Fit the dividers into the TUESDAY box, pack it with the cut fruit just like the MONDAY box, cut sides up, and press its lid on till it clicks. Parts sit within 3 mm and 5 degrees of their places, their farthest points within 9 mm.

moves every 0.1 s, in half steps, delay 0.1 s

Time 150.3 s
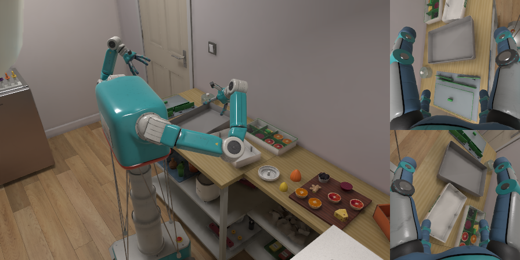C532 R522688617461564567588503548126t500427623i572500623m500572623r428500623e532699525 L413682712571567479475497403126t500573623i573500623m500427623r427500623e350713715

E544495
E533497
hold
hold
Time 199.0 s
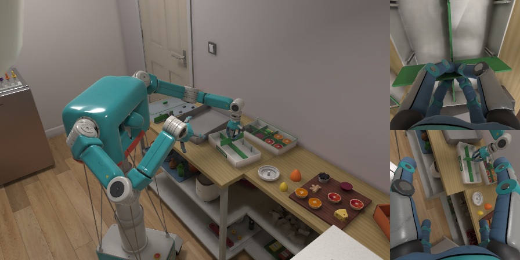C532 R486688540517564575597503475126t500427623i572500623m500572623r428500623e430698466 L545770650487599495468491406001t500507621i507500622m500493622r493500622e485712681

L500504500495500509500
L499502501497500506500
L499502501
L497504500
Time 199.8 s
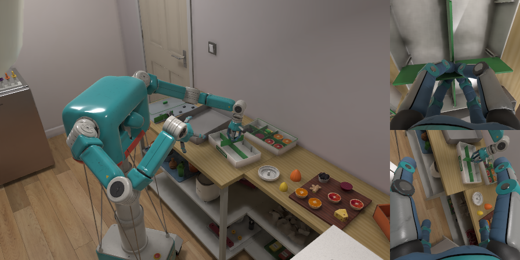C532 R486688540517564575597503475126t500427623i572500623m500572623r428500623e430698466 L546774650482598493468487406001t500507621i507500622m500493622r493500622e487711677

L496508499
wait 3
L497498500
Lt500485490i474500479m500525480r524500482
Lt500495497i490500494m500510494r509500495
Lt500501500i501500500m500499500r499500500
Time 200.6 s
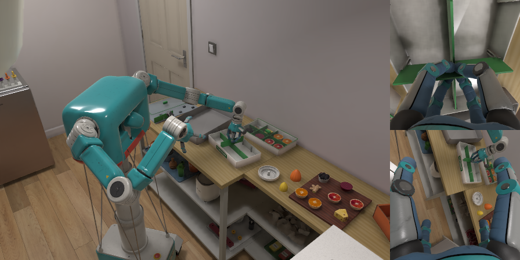C532 R486688540517564575597503475126t500427623i572500623m500572623r428500623e430698466 L546775650482598493468487406002t500507621i507500622m500492622r493500622e487712677

Lt500502500i502500500m500498500r498500500
Lt500503500i503500500m500497500r497500500
hold
Lr498500500
Lm500499500
L500494500499500501500t500501500
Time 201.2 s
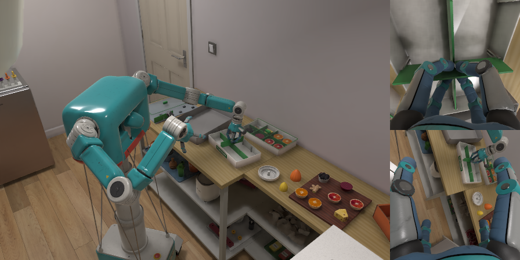C532 R486688540517564575597503475126t500427623i572500623m500572623r428500623e430698466 L546775650482598493468487406009t500511621i511500623m500489622r489500622e487712677

L500484500497500503500
L501472501494500506500
L504472504492500511500t500499500
L506480506490500519500
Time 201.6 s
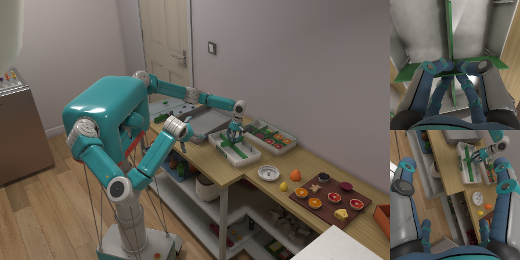C532 R486688540517564575597503475126t500427623i572500623m500572623r428500623e430698466 L546772650479597490469484406010t500512621i511500623m500488623r489500622e489709674

L504486504490500519500i501500500m500499500r499500500
L500488503492500511500t500500501i502500500e528444413
Lt500502501m500498500r498500500e516462443
L493496502t500503501i502500500
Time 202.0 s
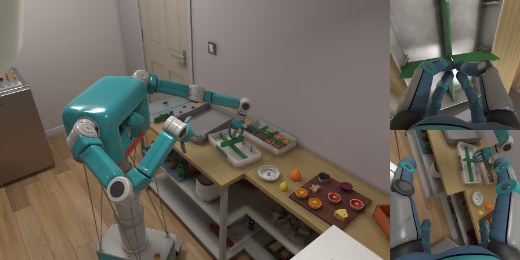C532 R486688540517564575597503475126t500427623i572500623m500572623r428500623e430698466 L547769650468593483471474408010t500511622i512500623m500488622r488500622e494698659

Lm500499501r498500501
Lm500499501
hold
hold
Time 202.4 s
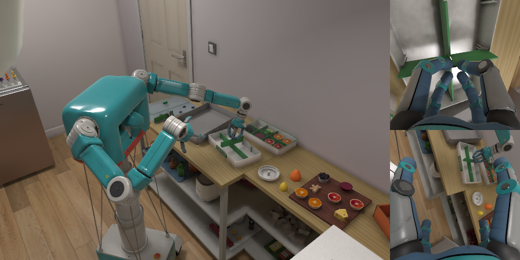C532 R486688540517564575597503475126t500427623i572500623m500572623r428500623e430698466 L547769650468593484471474408014t500514623i514500623m500486623r486500623e495697656

hold
L504498498503500497500e484538554
L503496497505500491500e472562595
L490496502505500489500
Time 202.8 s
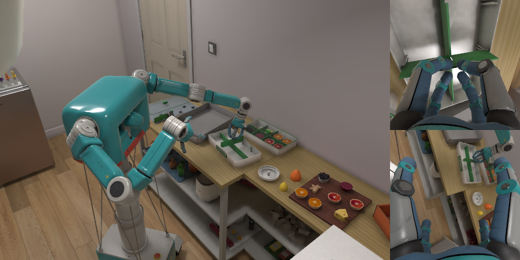C532 R486688540517564575597503475126t500427623i572500623m500572623r428500623e430698466 L548769650470594485470475408014t500514623i514500623m500486623r486500623e494700660

L492490500505500486500
L491492495507500487500
L494492494510500481500
L493492496515500473500
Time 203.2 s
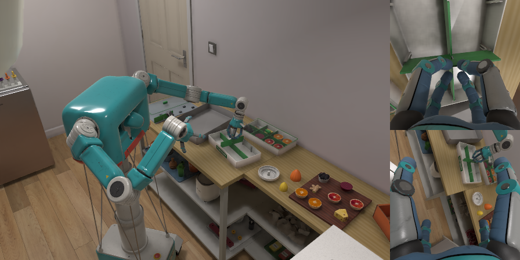C532 R486688540517564575597503475126t500427623i572500623m500572623r428500623e431698466 L546769650478597490469483407014t500514623i514500623m500486623r486500623e488708676

L490492496516502469500
L490492493515502467500
L490494493516502469500
L490496493516500469500
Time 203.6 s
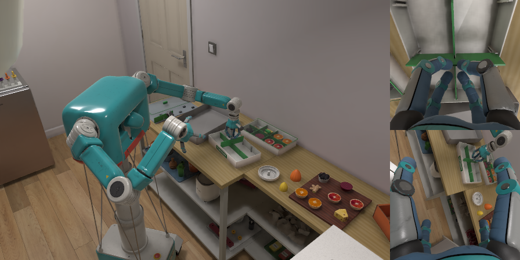C532 R486688540517564575597503475126t500427623i572500623m500572623r428500623e431699466 L545768650500600501467501406014t500514623i514500623m500486623r486500623e482713687

L490498493516500469500e478518520
L491498495518502467500
L490498493516502469500
L490500496515502473500
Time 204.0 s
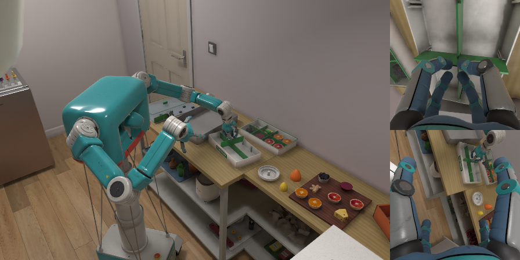C532 R486688540517564575597503475126t500427623i572500623m500572623r428500623e430698466 L544768649524596513469521407014t500514623i514500623m500486623r486500623e478716692

L494498497508500483500
hold
hold
L499514501
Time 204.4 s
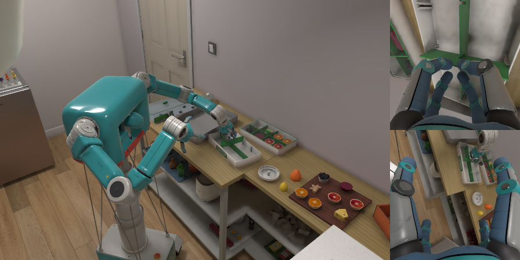C532 R486688540517564575597503475126t500427623i572500623m500572623r428500623e430698466 L543768648537591519473531409014t500514623i514500623m500486623r486500623e476717694

L497528503501500499500
L497530503
L497524500
L497522500
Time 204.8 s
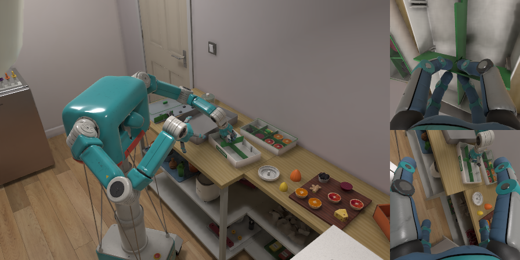C532 R486688540517564575597503475126t500427623i572500623m500572623r428500623e430698466 L543773649537591520473531409014t500514623i514500623m500486623r486500623e475719693

L499520501
L499516501
L497512500
L497506500
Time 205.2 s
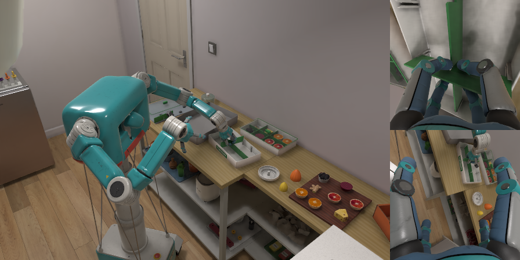C532 R486688540517564575597503475126t500427623i572500623m500572623r428500623e430698466 L543778649538590520473531409014t500514623i514500623m500486623r486500623e474721692

hold
hold
L499490501i501500501
L499482501
L500494500
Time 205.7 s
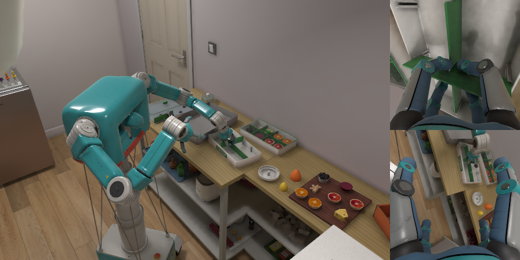C532 R486688540517564575597503475126t500427623i572500623m500572623r428500623e430698466 L543777649538590520473531409015t500514623i515500623m500486623r486500623e475720693

L497516500
L499520501i499500500
L499512501
L496512502
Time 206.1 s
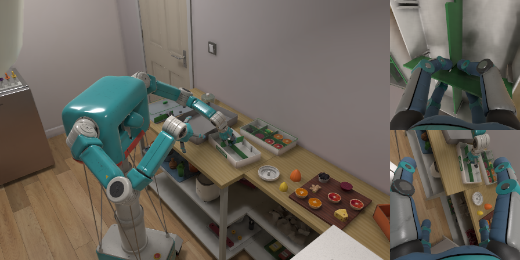C532 R486688540517564575597503475126t500427623i572500623m500572623r428500623e430698466 L544778648538590520473531409015t500514623i514500622m500486623r486500623e475721692

hold
L496512502
hold
L496510502
L496500502
L496490502
L499502501i500500501m500500499
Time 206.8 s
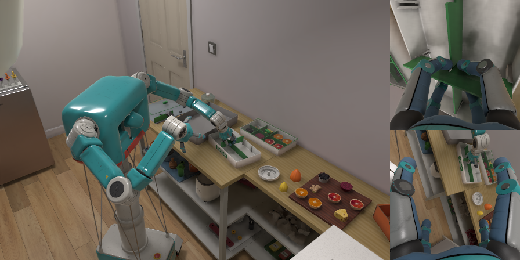C532 R486688540517564575597503475126t500427623i572500623m500572623r428500623e430698466 L543778648538590520473531409015t500514623i515500623m500486624r486500623e474720692

L500516500e494512492
L497520500
L494520500i501500501
hold
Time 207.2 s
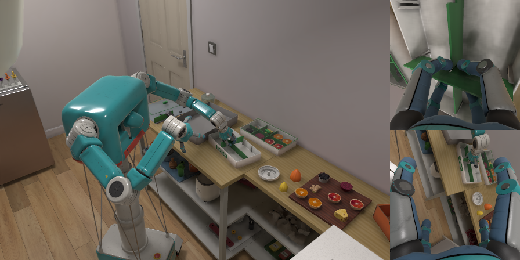C532 R485688540517564575597503475126t500427623i572500623m500572623r428500623e430698466 L544778648539590520474532409015t500514623i514500622m500485623r486500623e474721692

L494520500m500500501
hold
Li502500503
hold
L494522500
hold
L493526502500502506500i503500503
L493528502m500501499
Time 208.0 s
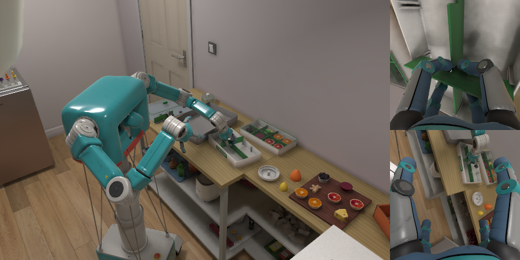C532 R485688540517564575597503475126t500427623i572500623m500572623r428500623e430698466 L544778648540590520474532409015t500514623i513500622m500485624r486500623e474721692

hold
Li504500504
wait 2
L494510500i505500505
L494490500
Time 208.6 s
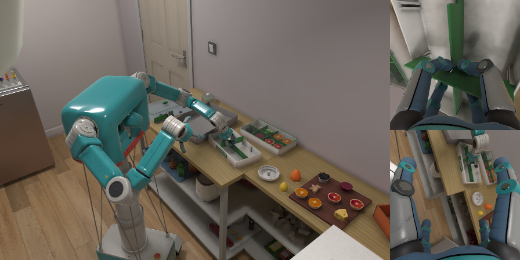C532 R485688540517564575597503475126t500427623i572500623m500572623r428500623e430698466 L544778648539590519474531409015t500514623i514500623m500486623r486500623e474721692

L497472500
L500456500i503500501
L497452500i498500498
L497462500i497500497
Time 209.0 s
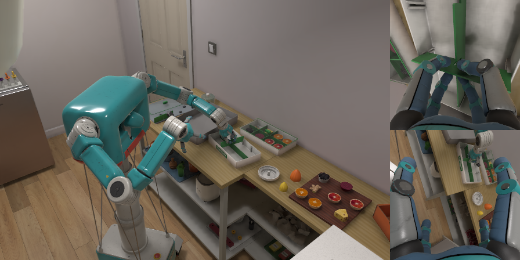C532 R486688540517564575597503475126t500427623i572500623m500572623r428500623e430698466 L543771649538591520473531409014t500514623i517500626m500486623r486500623e475718694

L499478499i497500497
hold
hold
hold
Lt500496500i495500500m500504500r505500500
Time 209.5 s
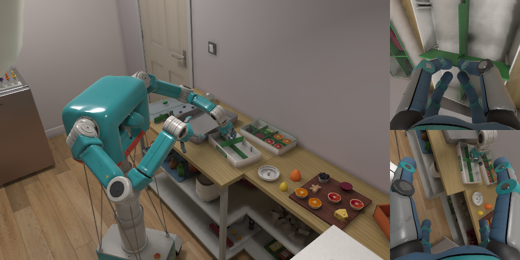C532 R486688540517564575597503475126t500427623i572500623m500572623r428500623e430698466 L543768648537591520472531409014t500514623i514500623m500486623r486500623e476717694

hold
Li495500500m500504501r506500500
Lt500496500i495500499m500505500r506500499
Lt500496501i495500500m500505500r506500500
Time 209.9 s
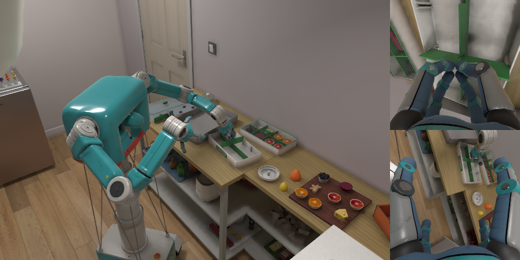C532 R486688540517564575597503475126t500427623i572500623m500572623r428500623e430698466 L543768648537591520472531409006t500509623i509500623m500490624r491500624e476717694

Lt500496500i495500500m500506499r506500499
Lt500495500i495500500m500506499r505500499
Lt500496498i495500497m500506497r506500497
L499500501t500494497i492500496m500508496r509500496
L499504501t500494497m500509496
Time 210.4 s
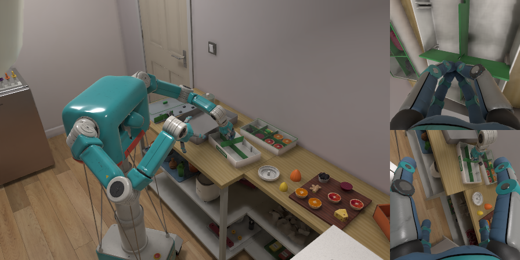C532 R486688540517564575597503475126t500427623i572500623m500572623r428500623e430698466 L543768648537591520472531409002t500508624i507500625m500492625r493500625e476717694

L499512501t500494497r509500496
L499518501
L499522501
L497522500
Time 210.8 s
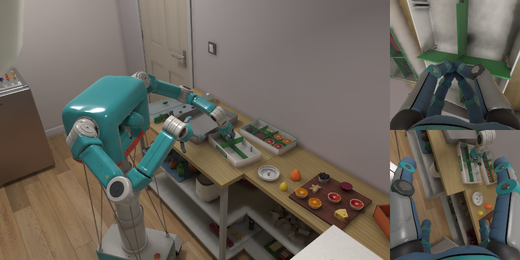C532 R486688540517564575597503475126t500427623i572500623m500572623r428500623e430698466 L543771649538591520472531409001t500507624i507500624m500493625r494500624e475718693

L497524500t500495497m500508496
L497524500
L497522500m500507496r507500496
L497518500e494514494
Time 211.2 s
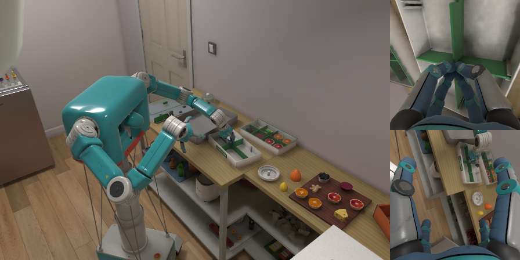C532 R486688540517564575597503475126t500427623i572500623m500572623r428500623e430698466 L543776648538591520473531409001t500507624i507500624m500493625r494500624e475719693

L497516500t500495497
hold
Lt500491495i487500492m500514492r511500494
Lt500481488i475500481m500526481r523500483
Lt500474480i465500468m500536467r533500470
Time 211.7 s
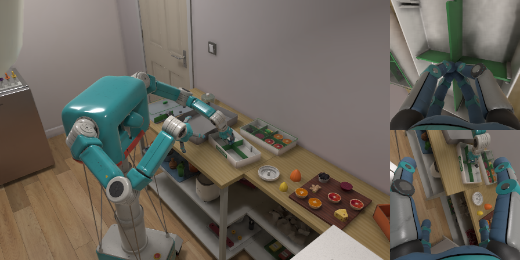C532 R486688540517564575597503475126t500427623i572500623m500572623r428500623e430698466 L543777649538590520473532409002t500508624i507500624m500492624r496500622e474721692

L500512500t500474480
L499514501
L499510501t500477483i469500473m500532472r529500475
L499502501t500488491i483500487m500518486r515500489
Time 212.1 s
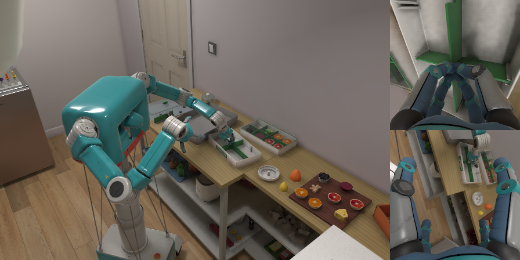C532 R485688540517564575597503475126t500427623i572500623m500572623r428500623e430698466 L543777648538590520473531409000t500506623i505500623m500493623r497500621e474721692

L499498501t500502498i502500497m500500497r496500499
L499494501t500508500i509500500m500493500r489500502
L497480500
L497456500
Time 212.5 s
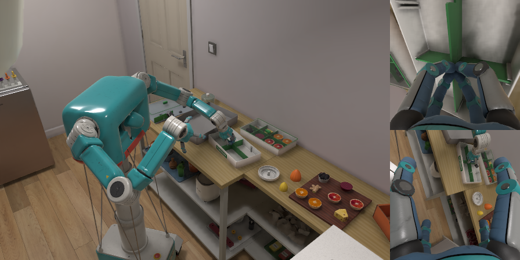C532 R486688540517564575597503475126t500427623i572500623m500572623r428500623e430698466 L543777648537591520472531409006t500510622i508500622m500490623r494500621e474721692

L493440513496490496500t500504500i505500501m500495500r493500501
L482436536489474495500
L470452554483458492500t500502500e467496549
L465472569477448489500e453506552
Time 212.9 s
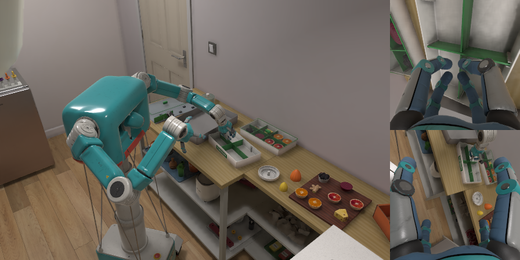C532 R486688540517564575597503475126t500427623i572500623m500572623r428500623e430698466 L541765653537591519485527405018t500516623i516500623m500484623r484500623e472717700

L462488574476444488500i501500500e445508555
L462492577476442488500e440506554
L461492576476442488500e439506549
L461492576476442488500e437506545
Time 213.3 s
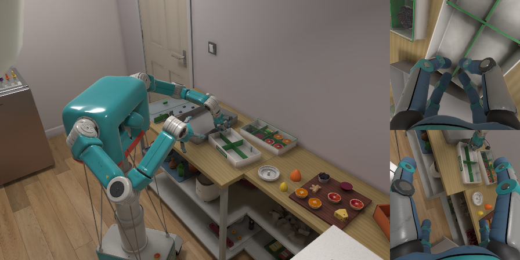C532 R486688540517564575597503475126t500427623i572500623m500572623r428500623e430698466 L534763668537591519523511403020t500517623i517500623m500484623r483500623e462718709

L459492574476442488500e434506540
L456492574476442488500
L453494572476442488500
L449496568476442491500
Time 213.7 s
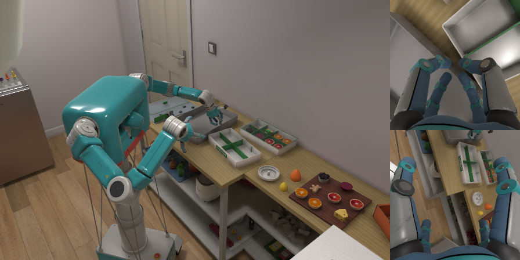C532 R486688540517564575597503475126t500427623i572500623m500572623r428500623e430698466 L525762684536591518563490423020t500517623i517500623m500484623r483500623e448719718

L443496565477442492500
L438496562477442492500e420518514
L432498559477440492500e415524507
L428500558477440492500e415522502
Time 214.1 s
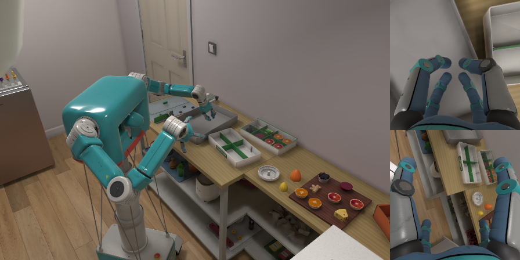C532 R486688540517564575597503475126t500427623i572500623m500572623r428500623e430698466 L513761699534592517588475460020t500517623i517500623m500484623r483500623e431721723

L423500557477440492500e412520496
L419500555477440495500e411520489
L415502551479442496500
L409504549480442495500
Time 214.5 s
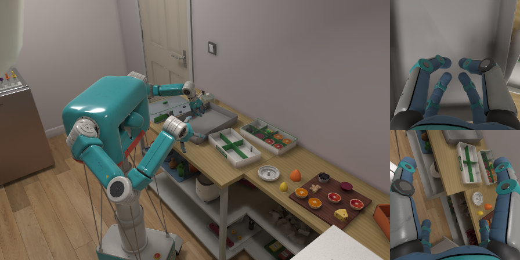C532 R486688540517564575597503475126t500427623i572500623m500572623r428500623e430698466 L497762712531594516594467508020t500517623i517500623m500484623r483500623e412725723

L403504546480440495500
L400504543480440498500
L396504542482440499500
L395506540482440499500
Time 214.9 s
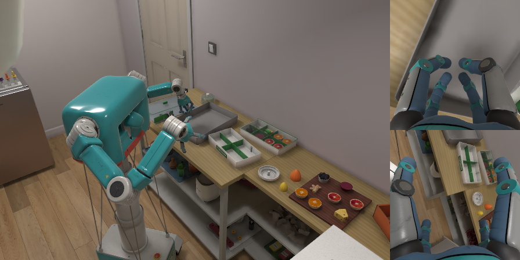C532 R486688540517564575597503475126t500427623i572500623m500572623r428500623e430698466 L473763723526595515576470558020t500517623i517500623m500484623r483500623e387729714

L395506540483440498500
L393506542484438499500
L395506540486440500500e439504445
L398506540486442500500
